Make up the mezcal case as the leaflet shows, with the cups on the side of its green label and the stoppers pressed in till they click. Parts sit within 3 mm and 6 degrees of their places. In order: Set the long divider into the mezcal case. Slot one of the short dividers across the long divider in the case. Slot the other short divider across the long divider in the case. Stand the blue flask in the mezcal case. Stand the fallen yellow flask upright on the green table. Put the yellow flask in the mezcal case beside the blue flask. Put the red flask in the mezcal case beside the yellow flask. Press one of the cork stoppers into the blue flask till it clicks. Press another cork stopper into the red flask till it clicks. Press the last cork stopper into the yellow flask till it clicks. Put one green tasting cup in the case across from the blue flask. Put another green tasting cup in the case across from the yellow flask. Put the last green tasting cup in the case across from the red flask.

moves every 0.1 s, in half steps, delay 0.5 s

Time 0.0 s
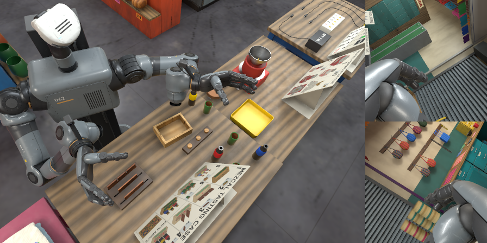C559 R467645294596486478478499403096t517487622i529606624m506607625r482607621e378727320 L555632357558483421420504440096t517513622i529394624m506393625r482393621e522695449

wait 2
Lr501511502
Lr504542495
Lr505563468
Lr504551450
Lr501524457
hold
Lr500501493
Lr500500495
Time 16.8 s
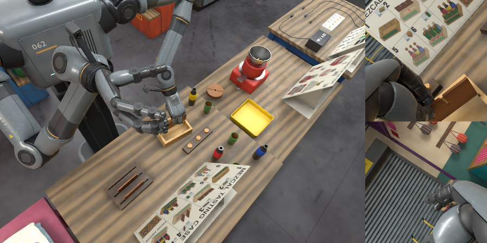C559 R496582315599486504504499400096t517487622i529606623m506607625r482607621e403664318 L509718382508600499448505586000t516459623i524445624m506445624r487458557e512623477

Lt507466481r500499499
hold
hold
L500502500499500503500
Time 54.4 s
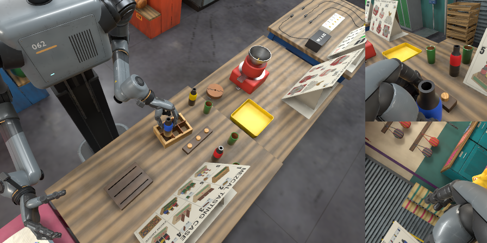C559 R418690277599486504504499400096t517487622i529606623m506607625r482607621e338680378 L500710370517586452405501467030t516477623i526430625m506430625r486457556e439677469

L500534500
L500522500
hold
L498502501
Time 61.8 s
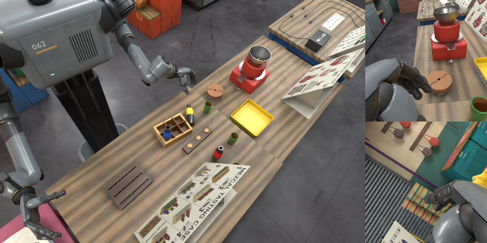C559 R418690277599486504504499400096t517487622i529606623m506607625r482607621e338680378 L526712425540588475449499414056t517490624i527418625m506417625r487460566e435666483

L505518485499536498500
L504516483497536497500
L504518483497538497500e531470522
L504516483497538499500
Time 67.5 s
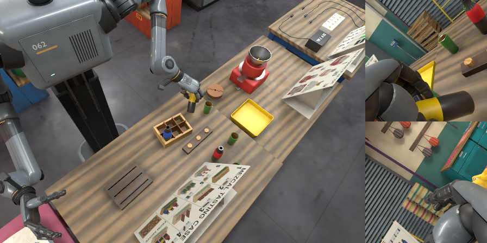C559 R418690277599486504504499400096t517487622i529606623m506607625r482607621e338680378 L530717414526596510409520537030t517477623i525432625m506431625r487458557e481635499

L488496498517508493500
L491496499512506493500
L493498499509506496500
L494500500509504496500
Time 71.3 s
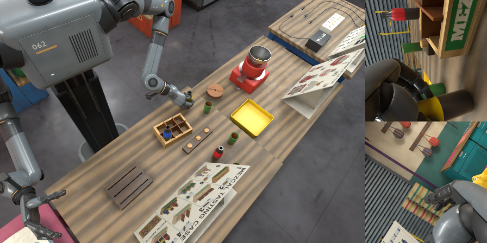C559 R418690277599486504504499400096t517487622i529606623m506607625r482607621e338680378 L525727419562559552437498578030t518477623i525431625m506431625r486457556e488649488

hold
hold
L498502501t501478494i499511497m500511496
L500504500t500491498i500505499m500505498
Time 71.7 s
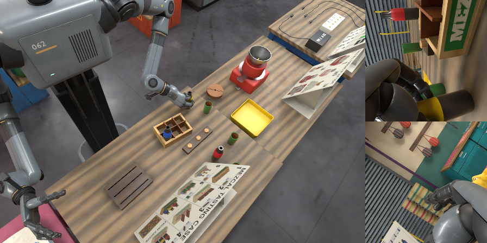C559 R418690277599486504504499400096t517487622i529606623m506607625r482607621e338680378 L525727419562559552437498578030t518477623i525431625m506431625r486457556e488649488

Lt500501500i500499500m500499500
Lt501501500
Lt501501500i500498500m500498500
Lt501502500i500498500m500498500
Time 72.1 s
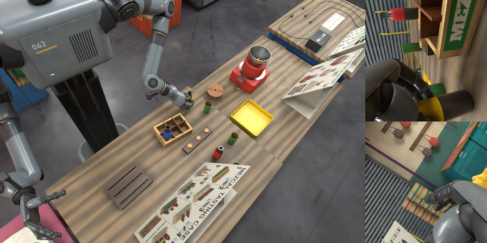C559 R418690277599486504504499400096t517487622i529606623m506607625r482607621e338680378 L525727419562559552437498578030t518477623i525431625m506431625r486457556e488649488

Lt500504500i500495500m500496500
Lt500509500i501490500m500491500r500501504
Li501490500m500491500r500501505
Lr500501505
Lt499502500r500501505
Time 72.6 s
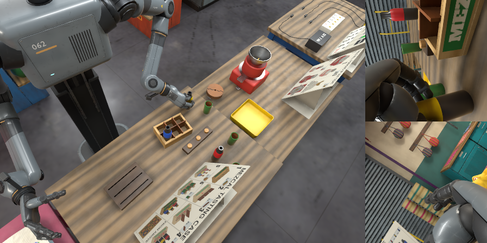C559 R418690277599486504504499400096t517487622i529606623m506607625r482607621e338680378 L525728419562559552437498578035t517480623i526429625m506428625r486457556e488649488

L498498501r500501505
Lr500501504
hold
hold
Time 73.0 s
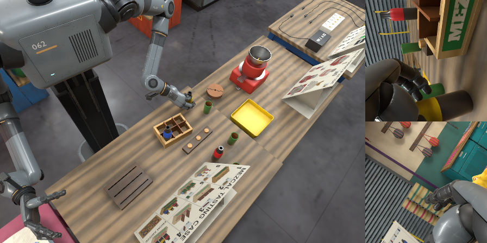C559 R418690277599486504504499400096t517487622i529606623m506607625r482607621e338680378 L525728419562559552437498578052t517488623i527419625m506419625r487458560e488649488

L493480492t500498500i500501500m500501500
L483462485
L478454483
L478452483
L481454484
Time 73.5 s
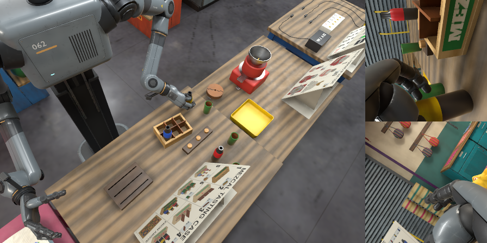C559 R418690277599486504504499400096t517487622i529606623m506607625r482607621e338680378 L524728419562559552437498578055t517489623i527418625m506418625r487459566e488649488

L483458485
L489472489498498501500
L494486496497496499500
L497494499496494500500
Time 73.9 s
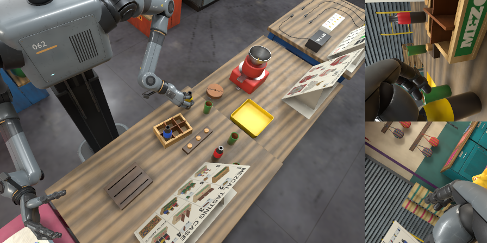C559 R418690277599486504504499400096t517487622i529606623m506607625r482607621e338680378 L521721416562559552437498578052t517488623i527419625m506419625r487459566e488649489

L499498498496494500500
L500498500495494498500
L500498500495494498500e501502497
L500498500495494498500
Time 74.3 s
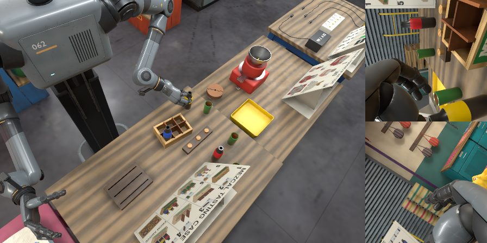C559 R418690277599486504504499400096t517487622i529606623m506607625r482607621e338680378 L518713413562559552437498578052t517487623i527419625m506419625r487459566e487649489

L502498499495494498500
L501498502493494499500
L501498502493492499500
L500498500493492499500
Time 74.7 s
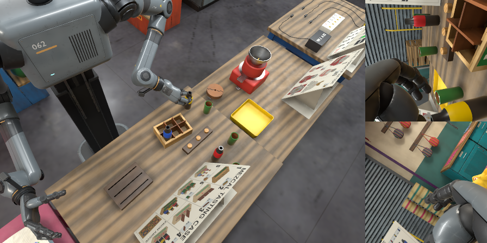C559 R418690277599486504504499400096t517487622i529606623m506607625r482607621e338680378 L517712413560561552434501575052t517487623i527419625m506419625r487459566e486650489

L500498500491492499500
L501498502490490497500
L503498501490488497500
L503496501490488497500
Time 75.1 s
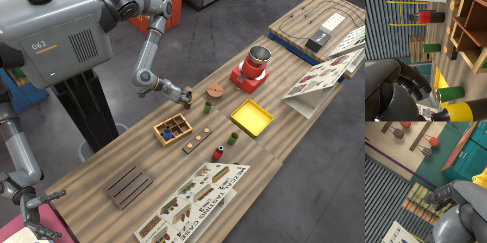C559 R418690277599486504504499400096t517487622i529606623m506607625r482607621e338680378 L517711413559562552430506572052t517487623i527419625m506419625r487459566e486651489

L501496502488488496500
L501498502486486497500
L502498504486484497500
L502496504486484497500
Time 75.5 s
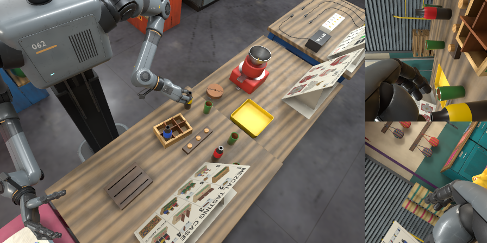C559 R418690277599486504504499400096t517487622i529606623m506607625r482607621e338680378 L517711413556565552426511566052t517487623i527419625m506419625r487459566e484652489

L503496503485482495500
L503496503483480496500
L502494504481480497500
L502494504481480495500e487512499
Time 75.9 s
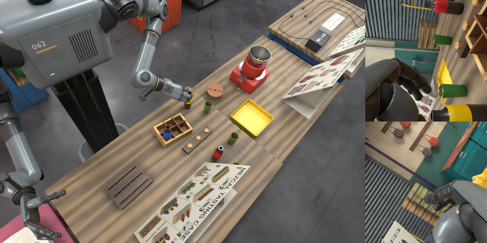C559 R418690277599486504504499400096t517487622i529606623m506607625r482607621e338680378 L517711414552568551420518558052t517487623i527419625m506419625r487459566e481654488

L502496506481478495500
L504496505479476496500
L504496505479476496500
L502496506478476494500
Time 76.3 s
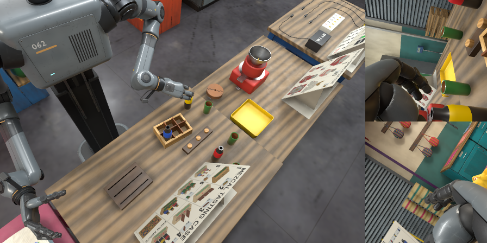C559 R418690277599486504504499400096t517487622i529606623m506607625r482607621e338680378 L518710414547573549414526543052t517487623i527419625m506419625r487459566e477657488

L502496506478476494500e464518495
L502496506479476496500e449522492
L503496507479478496500
L503496507480478493500
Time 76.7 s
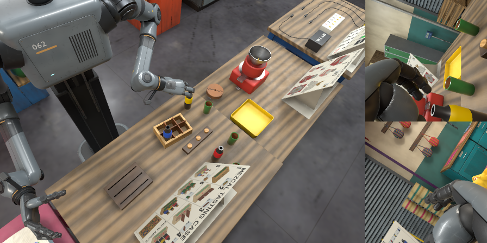C559 R418690277599486504504499400096t517487622i529606623m506607625r482607621e338680378 L518709415542579545409535524052t517487623i527419625m506419625r487459566e473660487

L502496506480478493500e458520487
L502496506481478495500e446524483
L502496506481478495500
L500496506481478495500
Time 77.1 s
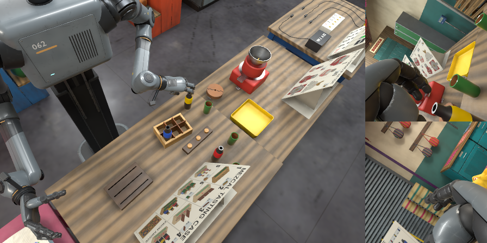C559 R418690277599486504504499400096t517487622i529606623m506607625r482607621e338680378 L519709416538584538408540501052t517487623i527419625m506419625r487459566e465664486

L502498506481480497500
L502500506481482497500
L502498506483480496500
L500498506483480496500
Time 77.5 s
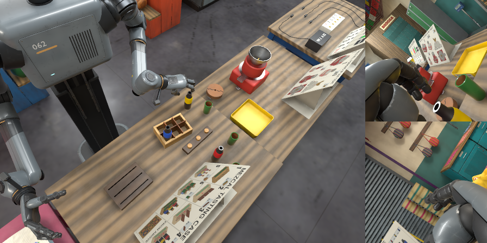C559 R419690277599486504504499400096t517487622i529606623m506607625r482607621e338680378 L519708417535588531412542480052t517487623i527419625m506419625r487459566e456668484

L500498506483482496500
L500498506483482496500
L502498506483482496500e469508482
L502498506485482495500e458510476
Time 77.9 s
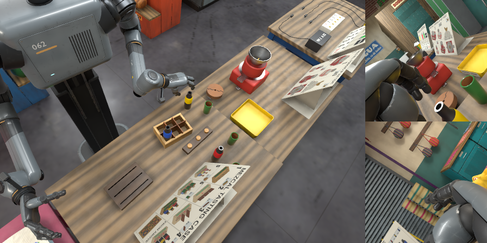C559 R418690277599486504504499400096t517487622i529606623m506607625r482607621e338680378 L519708418534591523417540461052t517487623i527419625m506419625r487459566e451671481

L500500506485482495500
L500500504483482496500
L500500504483484496500
L500500506485484495500
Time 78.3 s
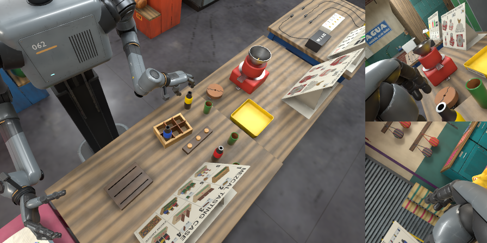C559 R418690277599486504504499400096t517487622i529606623m506607625r482607621e338680378 L519707419534593516425537444052t517487623i527419625m506419625r487459566e446672478

L500498506485482495500
L500498504484482498500e495504493
L500500504484482498500
L502500506483482496500
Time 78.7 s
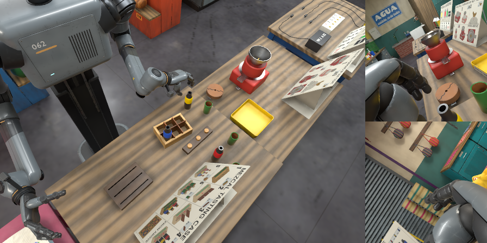C559 R418690277599486504504499400096t517487622i529606623m506607625r482607621e338680378 L519707420535593509435531431052t517487623i527419625m506419625r487459566e439674474

L500500506483482496500
L499500507483482496500
L498502505483482496500
L500502504483480494500e489504489
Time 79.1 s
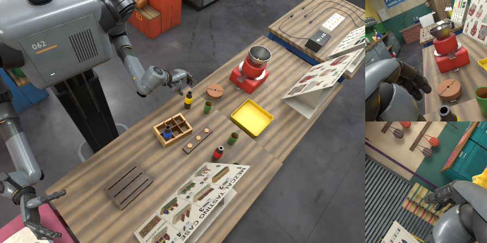C559 R418690277599486504504499400096t517487622i529606623m506607625r482607621e338680378 L519707421537593503446524420052t517487623i527419625m506419625r487459566e436675472

L500500506481480495500e499502498
L500500506483482496500e503500503
L500502504488486498500
L501500502493492499500e503498501
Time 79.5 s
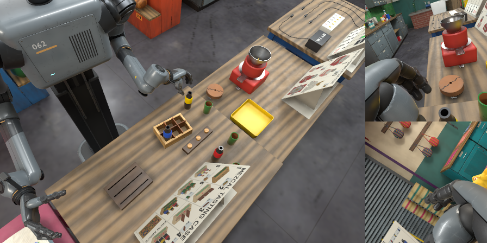C559 R418690277599486504504499400096t517487622i529606623m506607625r482607621e338680378 L520707422539592496458514410052t517487623i527419625m506419625r487459566e433675469

L500500500
hold
hold
L505524496e512502504
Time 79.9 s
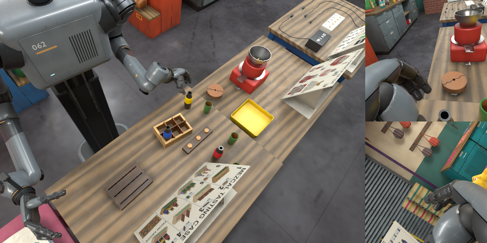C559 R418690277599486504504499400096t517487622i529606623m506607625r482607621e338680378 L520707422544589490471503404052t517487623i527419625m506419625r487459566e431675468

L509548490501502502500e531504513
L513558490e532504509
L514556492e519506499
L513548495e510506494
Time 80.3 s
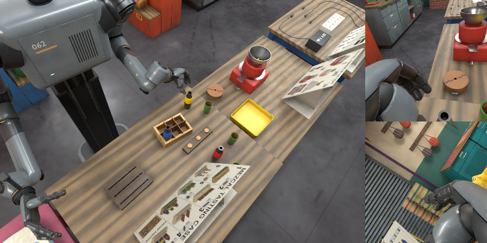C559 R418690277599486504504499400096t517487622i529606623m506607625r482607621e338680378 L520707423545589488475500403052t517487623i527419625m506419625r487459566e432675468

L511540495e510506492
L509534496e508506493
L507528497e507504495
L504516500
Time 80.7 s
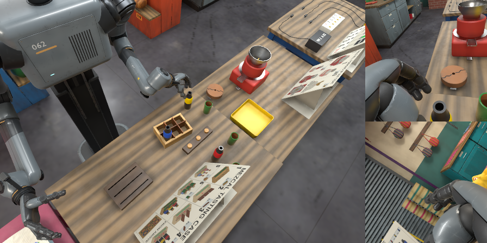C559 R418690277599486504504499400096t517487622i529606623m506607625r482607621e338680378 L521716421544589489474500403052t517487623i527419625m506419625r487459566e436676470

hold
hold
hold
Lt500495500i499506500m500506500
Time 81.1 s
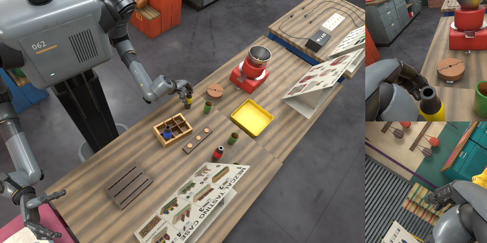C559 R418690277599486504504499400096t517487622i529606623m506607625r482607621e338680378 L524725420544589489474500403052t517487623i527419625m506419625r487459566e438677468

Lt500489500i499511500m500512500
L500500500t500488500i499512500m500513500
Lt500489500i499512500m500512500
Lt500501500i500501500m500501500
Lt501492498i500504499m500504498r500500499
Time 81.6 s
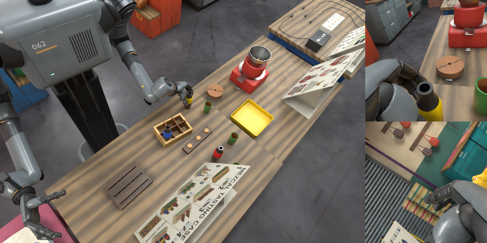C559 R418690277599486504504499400096t517487622i529606623m506607625r482607621e338680378 L525727420544589489474500403052t517487623i527419625m506419625r487459566e439677468

Lt502480495i499508497m500508496r500500497
Lt503473492i499512496m500512495
L500490500500502500500r500500497
L500470500500504500500t502474492i499514496m500514495r500500497
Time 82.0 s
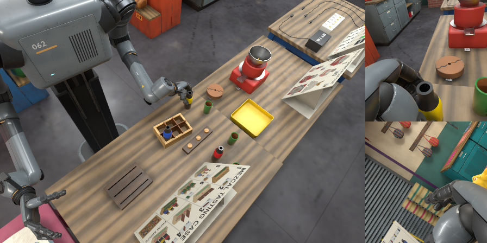C559 R418690277599486504504499400096t517487622i529606623m506607625r482607621e338680378 L525727420544589489474500403033t516479624i526429625m506431626r487459566e439677468

L499456498500512500500t502475493i499514497
L496456495500522500500r500500497
L494460490500530500500
L492462481500536500500r500499497e508472546
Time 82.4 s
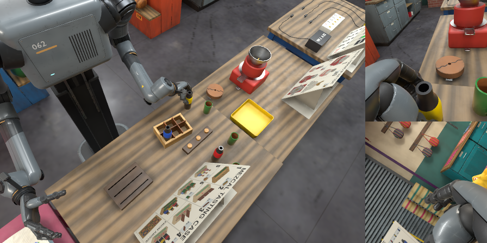C559 R418690277599486504504499400096t517487622i529606623m506607625r482607621e338680378 L525727420544589489474500403031t517478623i526430624m506431625r487459564e439677468

L491464473499538498500e514470544
L490468470499538498500e514472540
L486472467500538500500r500499498e514472535
L488474464500538500500e517474532
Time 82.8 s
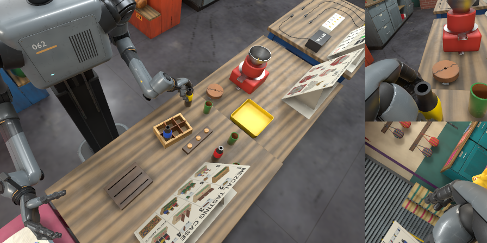C559 R418690277599486504504499400096t517487622i529606623m506607625r482607621e338680378 L524720419542589485465500406030t516478623i526430625m506431625r487459561e438675472

L487478462500538500500e520476528
L488482460500538500500e524478527
L487484458500538500500e527480524
L487486458500538500500e530480520
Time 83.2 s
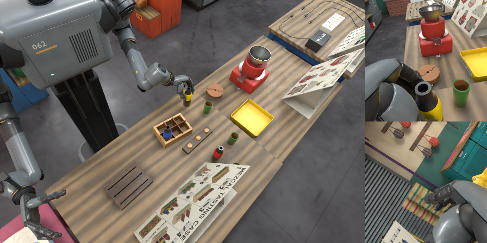C559 R418690277599486504504499400096t517487622i529606623m506607625r482607621e338680378 L522712414537589474441500419030t516478623i526431625m506431625r487458558e440669481

L487488458498538501500e532482520
L488492455498540501500e535484516
L488494455500540500500e538484513
L488496455499538498500e541486509
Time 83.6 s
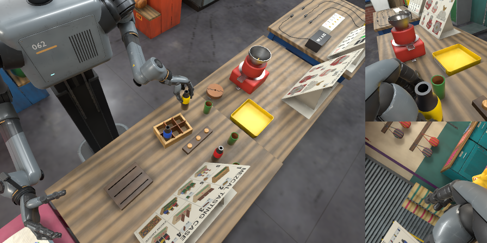C559 R418690277599486504504499400096t517487622i529606623m506607625r482607621e338680378 L519708405528589465421500439030t516478623i526431625m506431625r486458556e445664487

L488498455499538498500e543488506
L488502455500538500500e546488503
L486504456498538501500t504474492e548486500
L486506456498538501500
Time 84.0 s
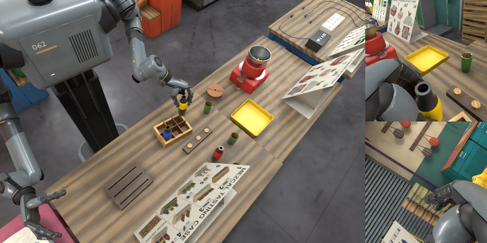C559 R418690277599486504504499400096t517487622i529606623m506607625r482607621e338680378 L516706396516589458407500464030t516478623i526431625m506431625r486458556e452661491

L487508462500532500500
L491506471500524500500
L494504481500516500500
hold
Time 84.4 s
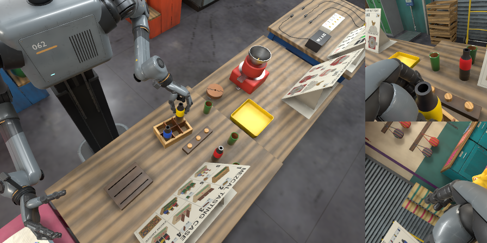C559 R418690277599486504504499400096t517487622i529606623m506607625r482607621e338680378 L513706386504590456400501492030t516478623i526431625m506431625r486458556e461658492

L497500499498502501500
hold
L500498500
L502506499502500499500
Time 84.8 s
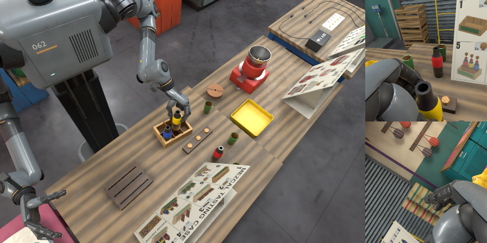C559 R419690277599486504504499400096t517487622i529606623m506607625r482607621e338680378 L511707378493589456401500516030t517478623i526430625m506431625r486458556e470657491

L504518498506500500500
L504526498
L504526498503500501500
L503530501
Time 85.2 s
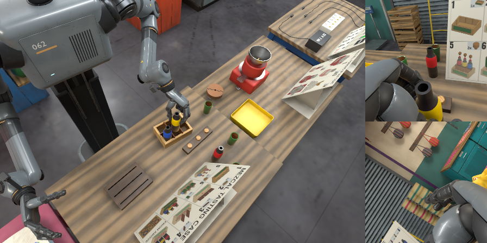C559 R418690277599486504504499400096t517487622i529606623m506607625r482607621e338680378 L510708377491589456402500520030t517478623i526430625m506431625r486458556e472656491

L501536502e497508493
L498544501e494512491
L500544500e492514490
L500538500e490512491
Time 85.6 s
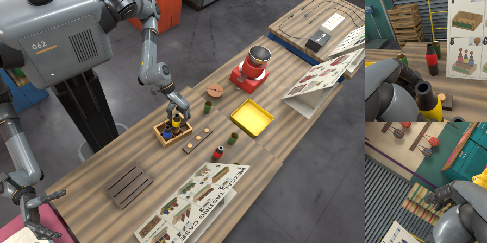C559 R418690277599486504504499400096t517487622i529606623m506607625r482607621e338680378 L511711376491590458402500520030t517478623i526430625m506431625r486458556e472658490

L498526501e493508494
L498514501
hold
hold
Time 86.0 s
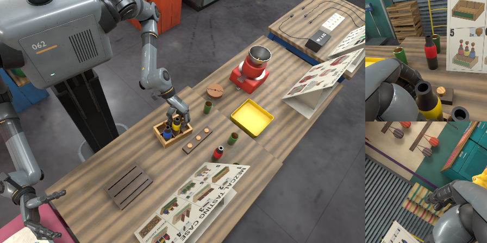C559 R418690277599486504504499400096t517487622i529606623m506607625r482607621e338680378 L511719376491591458402499520030t517478623i526430625m506431625r486458556e471660488

hold
L503498501
L503496503
L503498501
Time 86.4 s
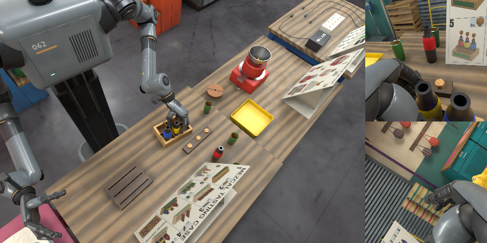C559 R418690277599486504504499400096t517487622i529606623m506607625r482607621e338680378 L511725376491590458402499520030t517478623i526430625m506431625r486458556e470662487

L503500501
hold
hold
hold
L498500501t501487497i500507498m500507498
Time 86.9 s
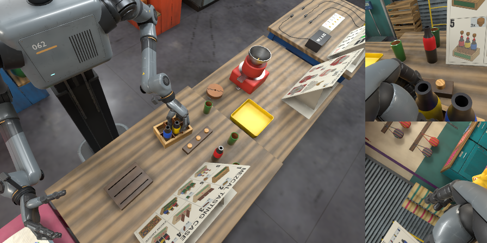C559 R418690277599486504504499400096t517487622i529606623m506607625r482607621e338680378 L511725377491591458402499520030t517478623i526430625m506431625r486458556e470662487

Lt499500500i500501500m500501500
L500500500t500501500i500499500m500499500
Lt500501500i500498500m500498500
Lt501501500i500498500m500498500
Lt500502500i500497500m500497500
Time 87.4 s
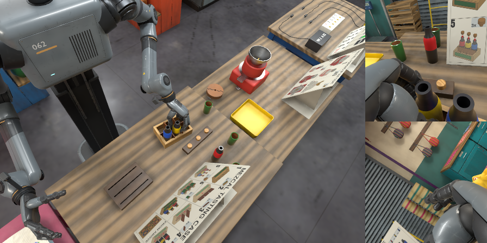C559 R418690277599486504504499400096t517487622i529606623m506607625r482607621e338680378 L511725377491591458402499520030t517478623i526430625m506431625r486458556e470662487

Lt500507500i501492500m500491500r500501504
Lt500508500i501491500m500490500r500502506
Lt500505500r500502507
Lr500501506
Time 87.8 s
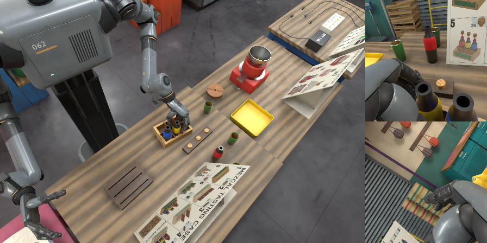C559 R418690277599486504504499400096t517487622i529606623m506607625r482607621e338680378 L511725377491590458402499520035t516481623i526428625m506429625r486458556e470662487

Lr500500504
Lr500500503
hold
hold
